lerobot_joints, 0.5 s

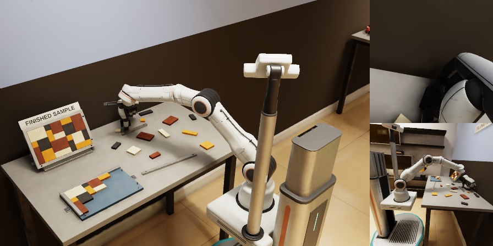R joints -18 42 64 -53 59 49, 840 158 851, 5 -2 -100, 88 -47 6, 26, tips 23 33 156, 24 99 156, 9 62 95, -13 57 85, -30 57 77. Torso joints 350. Base. Camera -754 1153 1982, 64 -57 -52, -66 -75 2
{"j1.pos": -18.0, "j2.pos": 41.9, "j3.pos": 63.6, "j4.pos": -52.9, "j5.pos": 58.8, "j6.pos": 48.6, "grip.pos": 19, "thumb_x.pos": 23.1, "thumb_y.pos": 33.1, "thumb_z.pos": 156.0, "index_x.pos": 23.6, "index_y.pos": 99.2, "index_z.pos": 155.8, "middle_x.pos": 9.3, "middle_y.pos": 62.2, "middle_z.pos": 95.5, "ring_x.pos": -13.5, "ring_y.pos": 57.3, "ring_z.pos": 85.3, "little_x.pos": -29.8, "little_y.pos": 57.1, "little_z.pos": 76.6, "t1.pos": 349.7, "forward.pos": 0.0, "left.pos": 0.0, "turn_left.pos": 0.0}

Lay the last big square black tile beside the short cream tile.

{"j1.pos": -18.1, "j2.pos": 41.4, "j3.pos": 63.3, "j4.pos": -52.7, "j5.pos": 60.0, "j6.pos": 47.4, "grip.pos": 9, "thumb_x.pos": 24.5, "thumb_y.pos": 43.9, "thumb_z.pos": 152.9, "index_x.pos": 25.5, "index_y.pos": 89.4, "index_z.pos": 153.1, "middle_x.pos": 9.2, "middle_y.pos": 64.2, "middle_z.pos": 89.4, "ring_x.pos": -14.3, "ring_y.pos": 60.2, "ring_z.pos": 79.6, "little_x.pos": -30.2, "little_y.pos": 58.6, "little_z.pos": 72.5, "t1.pos": 349.6, "forward.pos": 0.0, "left.pos": 0.0, "turn_left.pos": 0.0}
